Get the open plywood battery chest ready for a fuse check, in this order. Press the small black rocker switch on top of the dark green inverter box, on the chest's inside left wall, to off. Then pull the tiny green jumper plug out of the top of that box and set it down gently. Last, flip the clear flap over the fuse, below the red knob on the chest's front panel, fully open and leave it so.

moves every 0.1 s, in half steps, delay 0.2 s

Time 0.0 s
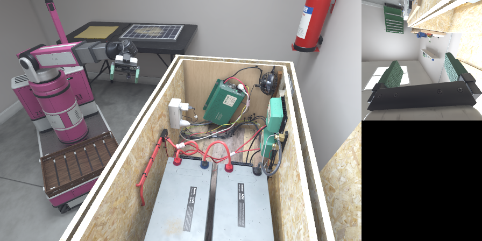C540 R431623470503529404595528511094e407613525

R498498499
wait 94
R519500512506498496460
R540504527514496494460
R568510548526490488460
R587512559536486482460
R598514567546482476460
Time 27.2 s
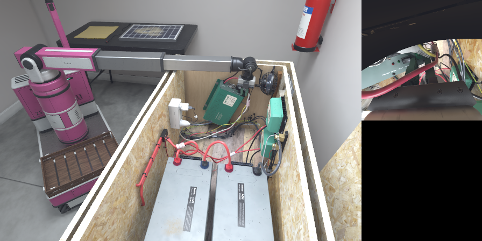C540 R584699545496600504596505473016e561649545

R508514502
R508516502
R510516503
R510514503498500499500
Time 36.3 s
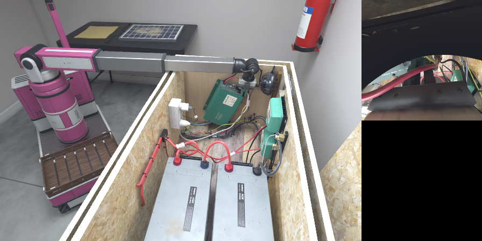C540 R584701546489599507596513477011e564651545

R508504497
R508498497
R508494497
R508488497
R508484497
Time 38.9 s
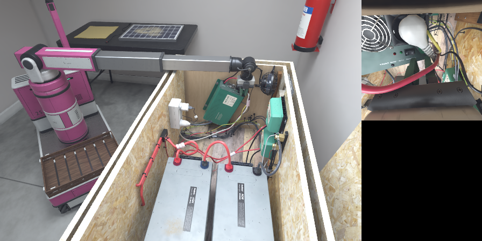C540 R582698542497600505600504494016e558647543

R492492494502478496500
R495494497501488498500
hold
hold
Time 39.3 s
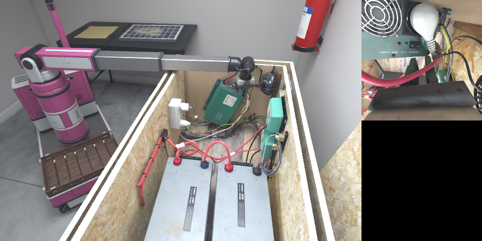C540 R581697541498600505599501515017e557646541

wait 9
R498500499
R500506500
R502510501499498502500
R504514502
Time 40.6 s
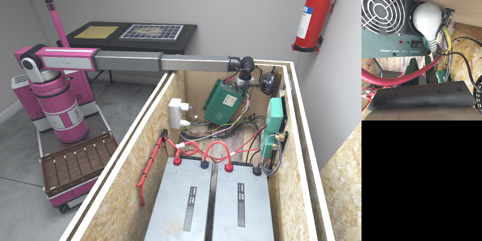C540 R580697541498600505599501516017e556646541

R508510502
R510508503
R513504505498504499500
R514502507498510499500
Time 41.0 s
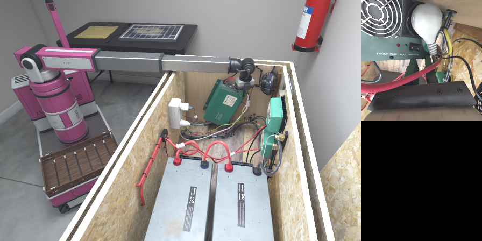C540 R581699541497600505598502517017e558648542

R516500508499516502500
R515500510501520503500
R514496512501524507500
R510494512500528509500
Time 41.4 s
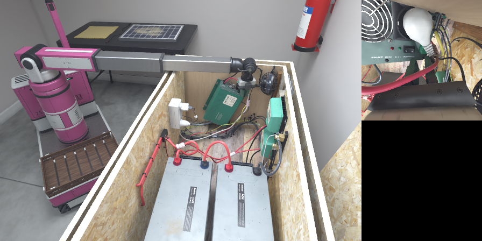C540 R583699542497600504599503512016e560649543

R507494513500534509500
R504494513500536509500
R505496512501532507500
R506496510500524504500
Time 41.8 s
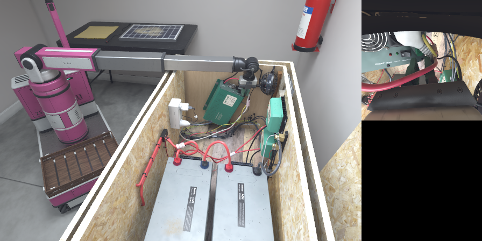C540 R584699543492600505599509493015e563648544

hold
R508498506
hold
hold
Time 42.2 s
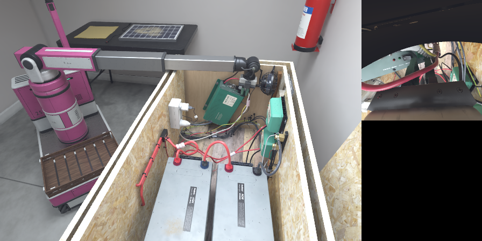C540 R584698544488599505596513477016e565648545

R508500506
R508502506
R506504505
R506508505502500501500
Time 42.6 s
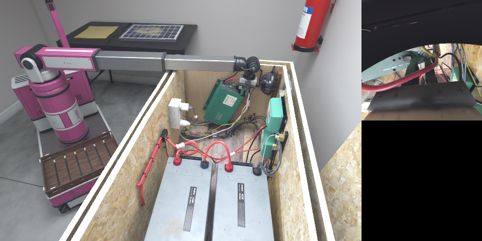C540 R584699545488599505596513476016e565648545

R506512505
R509516505
R507518504
R507520504
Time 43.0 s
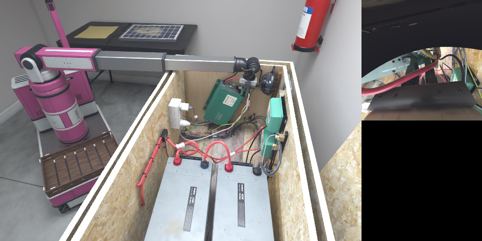C540 R584700545487599505596514476015e565649545

R505522503
R505520503
hold
R508518502
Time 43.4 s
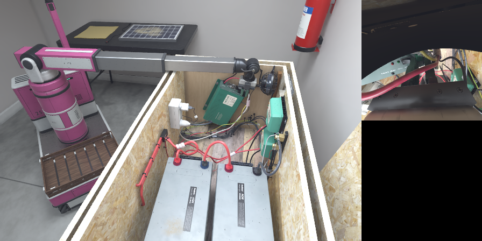C540 R584701545488599506596513477016e565651545

hold
hold
hold
R506518501498502499500
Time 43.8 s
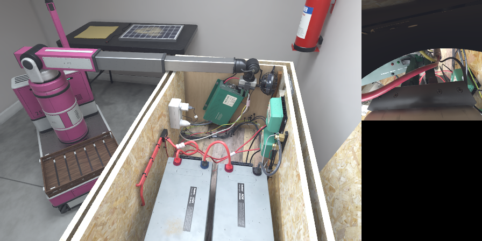C540 R584701545488599506596513477016e565651545

hold
R508520502498502499500
R507522504499500497500
R507524504
R508524502498500499500
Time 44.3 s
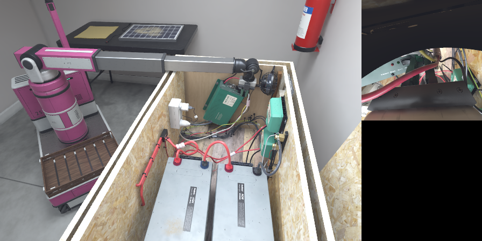C540 R584701545489599506596512476016e564651545

R508524502498502499500
hold
hold
R508524502498500499484
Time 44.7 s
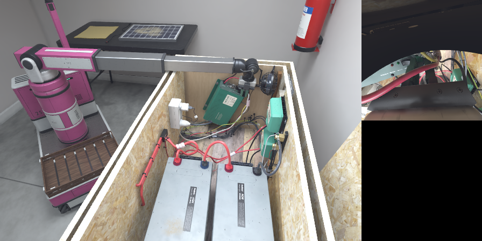C540 R584701545490599506597511477016e564651545

hold
hold
hold
hold
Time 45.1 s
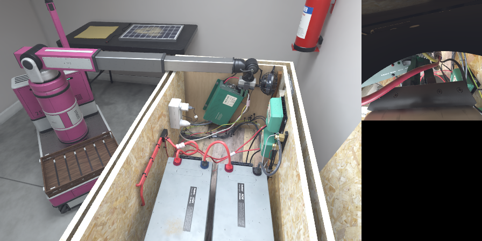C540 R583701545489599505597512477012e564651545

hold
R511522501497506496500
R511520501497508496500
R511516501497512496500
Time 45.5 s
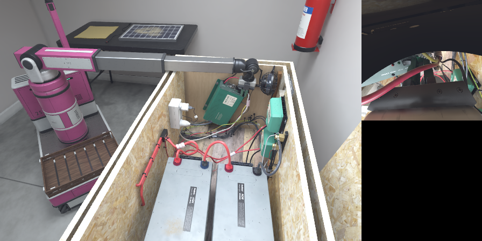C540 R583701545489599506596512477012e564651545

R511512501497514496500
R511506501
R511498501500508496500
R513494502
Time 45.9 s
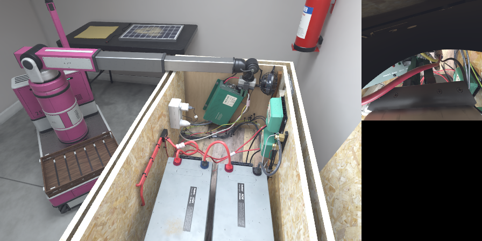C540 R583701545488599505595513471012e564651546

R513490502
hold
hold
hold
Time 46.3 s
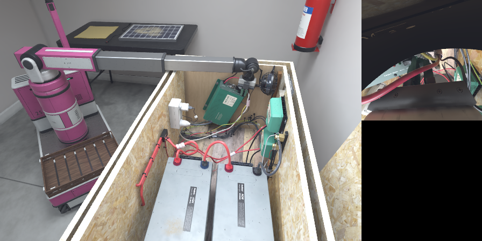C540 R583701545489599505594512470010e564650546

hold
R505494498
R503494495
R502494492500500496500
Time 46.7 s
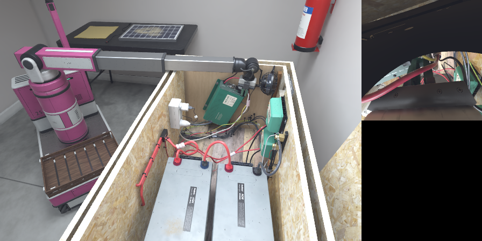C540 R584701545490599505594511469010e564650546

R501492489
R498492486500498496500
R495490484501498494500
R486486484500498491500
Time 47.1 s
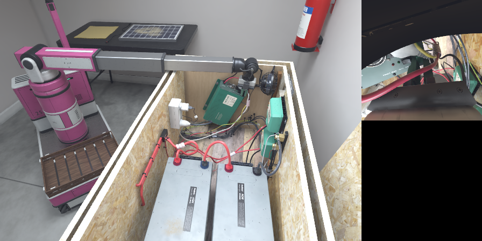C540 R583700544491599505595510470010e563650545

R479480485498498490500
R471474487497496492500
R466468492498496495500
R462458495500496496500
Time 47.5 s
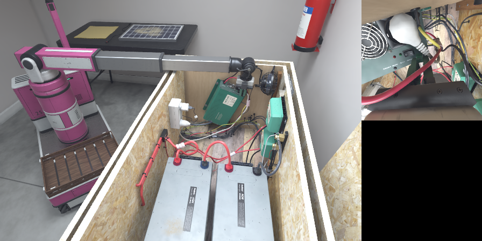C540 R580698542496600504596505472010e558648543

R463446497500494496500
R469424500
R479406501
R486390502
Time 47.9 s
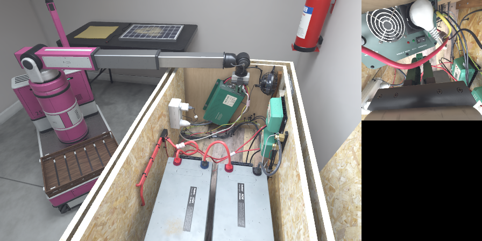C540 R573689541499600504597502476010e550641542

R491388504
R495390515
R500400531
R506414555
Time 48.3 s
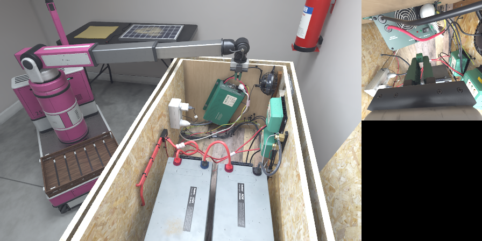C540 R571668542499600504597502476010e546622543

R514430574
R519448586
R520468589
R520490589
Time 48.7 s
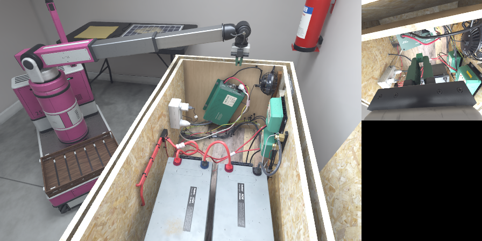C540 R573652554499600504597502476010e548606552

R520504584
R518518572
R511524548
R505526525
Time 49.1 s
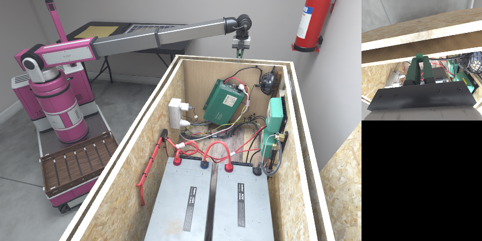C540 R577651571499600503597502476010e552604568

R501520507
R498510499
R499500497
hold
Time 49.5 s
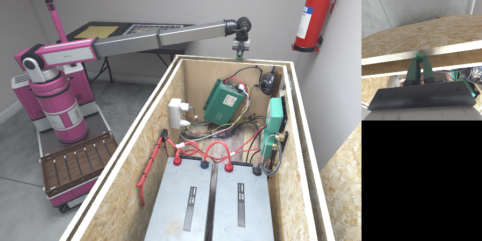C540 R578656576499600504597502476010e554609575

R499496497
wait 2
R498498499
R498502499
R499506497
R499508497
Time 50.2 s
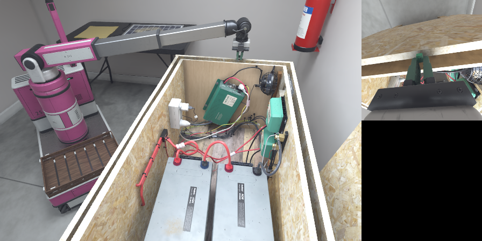C540 R578657576499600504597502476010e553609575

R499506497
R498504499
R498502499
hold
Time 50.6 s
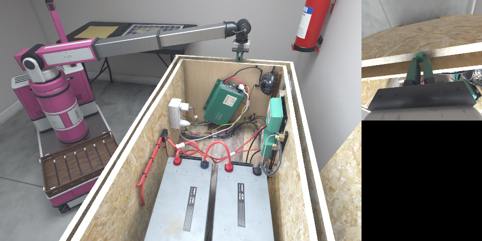C540 R578659576499600504597502476010e553611575

hold
R498500499500500500520
hold
hold
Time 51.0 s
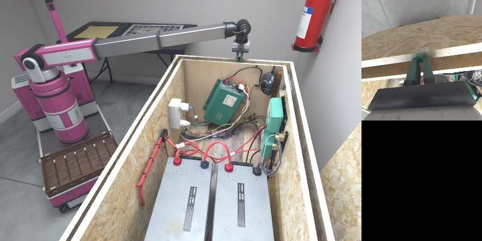C540 R578659576499600504597502476010e553611574

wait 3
R499486497500500500540
R499472497500500500540
R498456495500498500540
R496450485500496500537
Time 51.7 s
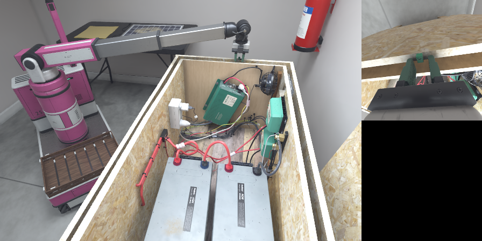C540 R578659576499600504597502476030e553611575

R489464454502488501500
R482486424504482502500
R476500405504478502500
R474504404504476502500
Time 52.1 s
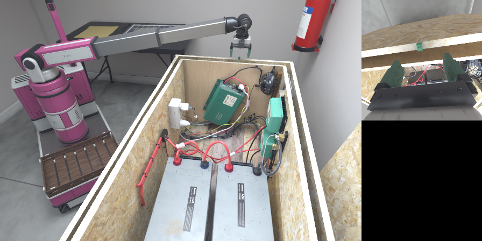C540 R578651572499600504598502479094e553604571

R479512413504472500500
R482520428506470501500
R488530449509468500500
R489538463512468499500
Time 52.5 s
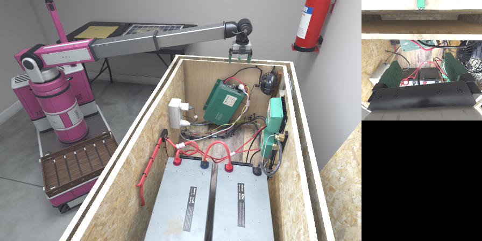C540 R573652554497600507600503496094e550605553

R493544474514466498500
R494546481515464496500
R496550487515464496500
R496552487514466498500
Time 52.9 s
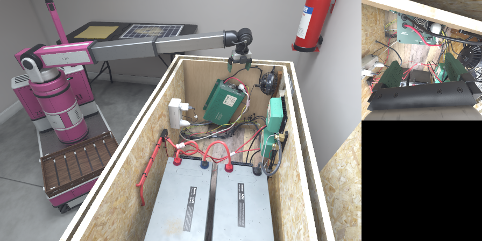C540 R571660546495599513598502519094e549613542

R501550494514474498500
R504550504514482498500
R510552516515490496500
R513552522513498497500
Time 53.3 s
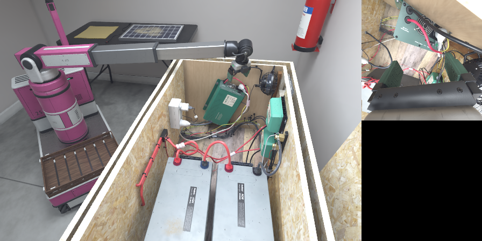C540 R571671544493597522591497541094e549624536

R513550522505500498500
R510550516497500501500
R506544510490500502500
R506536505487500503500
